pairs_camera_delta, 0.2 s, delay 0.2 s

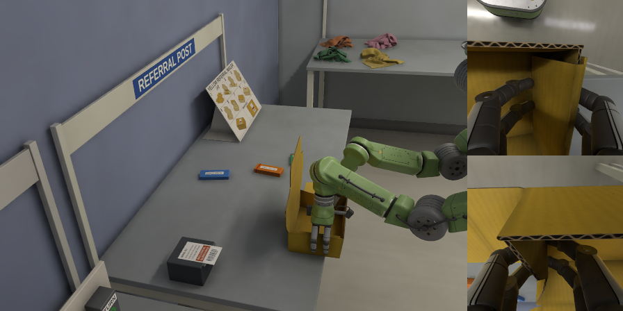R 314 176 1553, -35 76 55, -26 49 -83, 0, tips 17 -7 146, 18 5 146, -18 6 145, -18 -7 145. L 273 285 1374, 0 95 31, -27 30 -92, 29, tips 19 22 146, 18 -23 145, -18 -22 145, -18 22 145. Base. Camera 1763, -6 -87 -49

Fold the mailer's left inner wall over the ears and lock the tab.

R: position x=+2 y=+8 z=+4 rotation rx=-0.3 ry=+0.3 rz=-0.7 thumb thumb_x=+0 thumb_y=+22 thumb_z=-13 index index_x=+1 index_y=-30 index_z=-19 middle middle_x=+0 middle_y=-30 middle_z=-18 ring ring_x=+0 ring_y=+31 ring_z=-19 | L: position x=-3 y=+5 z=-7 rotation rx=+4.4 ry=+0.6 rz=-1.5 grip=-23 thumb thumb_x=+0 thumb_y=-12 thumb_z=-3 index index_x=+0 index_y=+12 index_z=-4 middle middle_x=+0 middle_y=+12 middle_z=-3 ring ring_x=+0 ring_y=-17 ring_z=-4 | base forward=+0 left=+0 turn_left=+0.0
